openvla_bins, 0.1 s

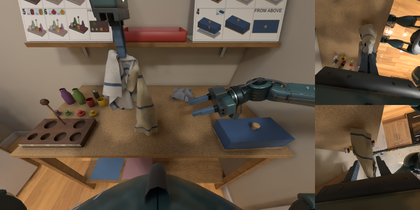R 140 11 406, -91 29 29, -2 66 -75, 50. L -102 -154 306, 0 75 66, -1 66 -75, 3. Base. Head 0 41. Camera 511, 0 -75 -66

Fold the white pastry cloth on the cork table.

128 128 128 128 128 128 115 129 125 125 128 128 128 0 128 128 128 128 128
